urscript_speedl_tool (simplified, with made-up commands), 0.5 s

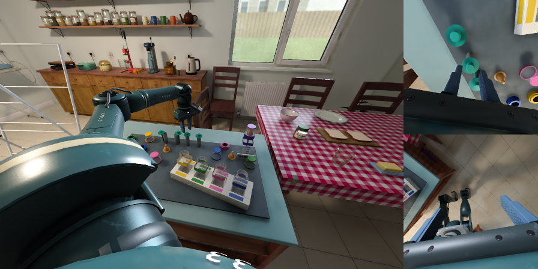R 453 57 -35, 0 100 0, 69 0 -72, 110. L -83 409 614, 0 100 0, -72 0 -69, 33. Base. Head 46 36. Camera 533, 0 59 81, 100 0 0

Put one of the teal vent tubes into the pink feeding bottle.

right: speedl(in_tool([0.000, 0.000, 0.000, 0.00, 0.00, 0.00]), a=5)
right: rq_move(0)
left: speedl(in_tool([-0.001, -0.003, 0.044, 0.00, 0.00, 0.00]), a=5)
left: rq_move(180)
set_base([0.000, 0.000, 0.000])
set_head([0.00, 0.00])
